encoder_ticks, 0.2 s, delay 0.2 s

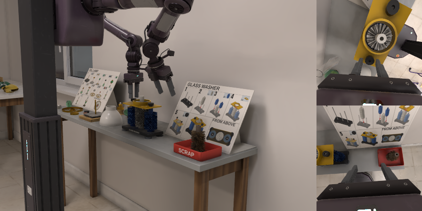R joints 89 72 -121 137 -50 -44 -40, 367 -230 996, 43 0 -90, 1 -100 0, 71. L joints 86 30 -117 96 -62 -6 -98, 446 126 926, 0 0 -100, -96 -28 0, 38. Torso joints 871. Base. Camera -641 -1403 1221, 62 76 -18, 77 -63 1
3062,2867,673,3610,1478,1545,1598,71,3031,2384,721,3137,1345,1981,931,38,871,0,0,2048

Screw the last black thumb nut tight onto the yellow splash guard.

3062,2867,673,3611,1478,1545,1598,71,2956,2410,825,3125,1279,1930,1462,38,871,0,0,2048
